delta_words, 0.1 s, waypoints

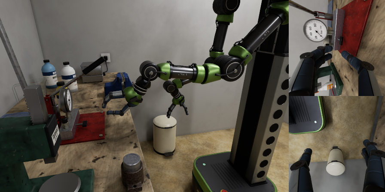R 231 623 1174, 0 100 0, -98 0 -20, 126, tips 0 -75 146, 12 74 147, -12 74 147. L -163 324 680, -91 38 -18, 37 93 7, 22, tips 0 20 146, 12 -19 147, -12 -19 147. Camera 1319, -1 37 93, 100 3 0

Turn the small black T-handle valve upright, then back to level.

R down 50 tipaway 0 L right 0 tipaway 0 close 1t500499500i500500500m500500500
